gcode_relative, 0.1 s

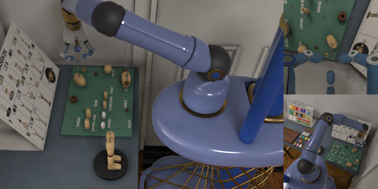R 516 -274 160, -1 -1 -100, 96 -28 0, 39, tips 0 -27 133, 23 13 132, -24 14 133. Base. Camera 315 808 1160, -4 -66 -75, -100 1 5

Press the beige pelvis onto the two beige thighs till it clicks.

G91 G1 X0.0 Y0.1 Z-10.9 A0.0 B0.0 C0.0 S28.4
